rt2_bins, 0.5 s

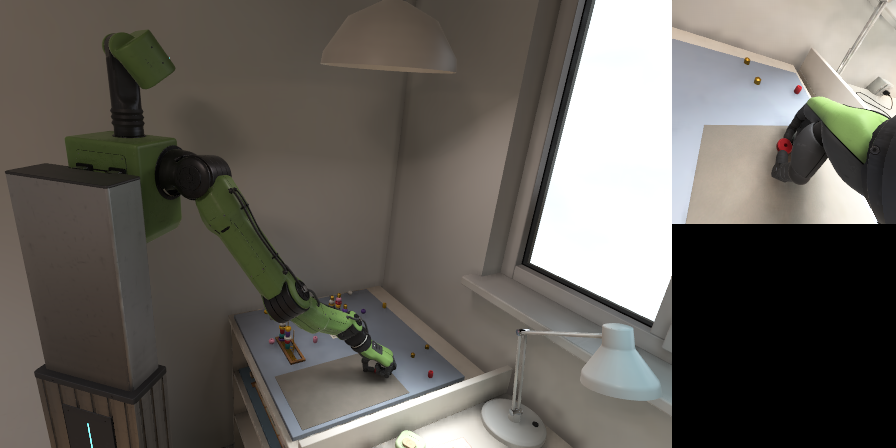R 315 -598 773, 14 0 -99, 15 -99 3, 10, tips 17 28 106, 18 61 108, 6 43 73, -10 40 65. Base. Camera -731 -674 1624, 92 22 -33, 25 -97 7

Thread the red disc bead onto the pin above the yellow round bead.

0 128 131 144 128 129 90 255 128 130 128 129 126 127 128 128 126 128 128 126 128 128 128
